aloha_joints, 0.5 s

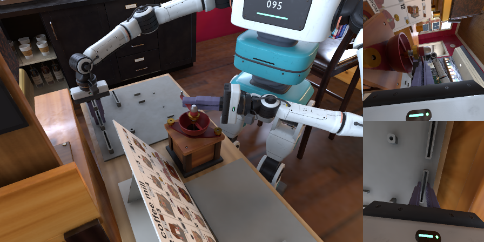R joints 71 43 -82 39 -94 76 -69, 569 -478 803, 0 0 -100, 91 -42 0, 17. L joints 33 31 -73 113 -37 -14 -13, 440 -119 979, 52 -86 -1, 0 -1 100, 4. Torso joints 386. Base. Camera 932 274 1455, -57 -48 -66, -63 78 -3
[0.574, 0.546, -1.266, 1.973, -0.637, -0.245, -0.234, 0.03, 1.245, 0.748, -1.440, 0.683, -1.648, 1.324, -1.206, 0.13, 0.386, 0.000, 0.000, 0.000]

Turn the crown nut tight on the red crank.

[0.577, 0.547, -1.268, 1.976, -0.636, -0.248, -0.235, 0.00, 1.268, 0.766, -1.443, 0.719, -1.656, 1.350, -1.183, 0.25, 0.386, 0.000, 0.000, 0.000]
